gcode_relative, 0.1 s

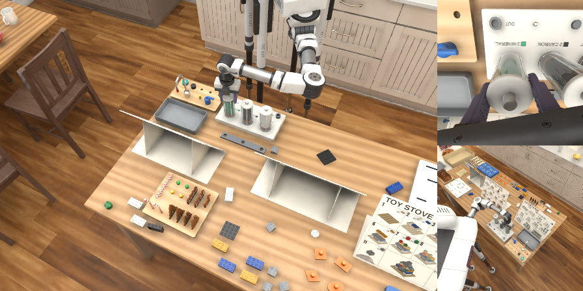R 416 -402 985, 0 0 -100, 44 90 0, 55. Base. Camera 1521 -589 2249, -56 6 -82, 21 97 -8

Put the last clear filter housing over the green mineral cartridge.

G91 G1 X0.0 Y0.0 Z0.0 A0.0 B-0.1 C-12.0 S44.9
